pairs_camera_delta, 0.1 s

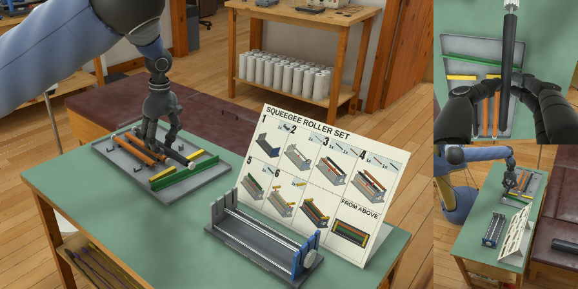R -165 2 1173, -3 87 49, -71 33 -62, 15, tips 0 -19 176, 15 19 178, -15 19 178. Base. Camera 1548, -1 -86 -51

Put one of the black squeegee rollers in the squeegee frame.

position x=+44 y=+18 z=-31 rotation rx=-2.5 ry=-1.1 rz=+0.9 grip=-15 thumb thumb_x=+0 thumb_y=+19 thumb_z=-8 index index_x=+0 index_y=-16 index_z=-6 middle middle_x=+0 middle_y=-15 middle_z=-6 | base forward=+0 left=+0 turn_left=+0.0
